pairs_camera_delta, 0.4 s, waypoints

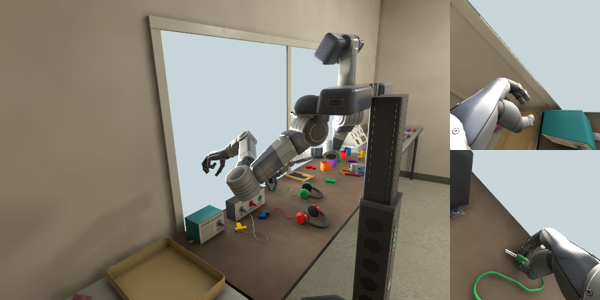R 325 272 1706, 6 97 25, -88 -7 48, 10, tips 15 32 124, 24 56 126, 6 58 125, -10 40 60, -21 39 54. L -61 104 1155, -27 91 32, 93 32 -14, 31, tips 15 -24 124, 24 -70 125, 6 -70 125, -10 -40 66, -21 -39 59. Base. Camera 1489, -7 -97 -25

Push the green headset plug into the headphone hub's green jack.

R: position x=+1 y=-27 z=-18 rotation rx=-0.1 ry=+2.3 rz=+0.0 grip=-10 thumb thumb_x=+2 thumb_y=+18 thumb_z=-6 index index_x=-2 index_y=-9 index_z=-3 middle middle_x=+0 middle_y=-7 middle_z=-3 ring ring_x=+0 ring_y=+1 ring_z=-3 little little_x=+0 little_y=+0 little_z=-2 | L: position x=+0 y=+0 z=+1 grip=+1 thumb thumb_x=+0 thumb_y=+1 thumb_z=+0 index index_x=-1 index_y=+0 index_z=+0 middle middle_x=+0 middle_y=+0 middle_z=+0 ring ring_x=+0 ring_y=+0 ring_z=+0 little little_x=+0 little_y=+0 little_z=+0 | base forward=+0 left=+0 turn_left=+0.0
